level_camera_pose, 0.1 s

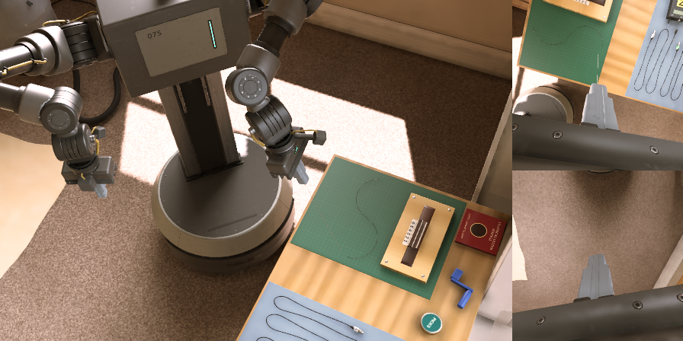R -499 1281 795, -1 100 1, 100 1 -4, 0. L -17 1224 768, 29 95 -11, -39 1 -92, 0. Camera 2315, -8 84 54, 100 10 0
R375820449499600501600501496000 L496806442529595489461501408000

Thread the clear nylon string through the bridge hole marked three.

L494802443529595488461500408000
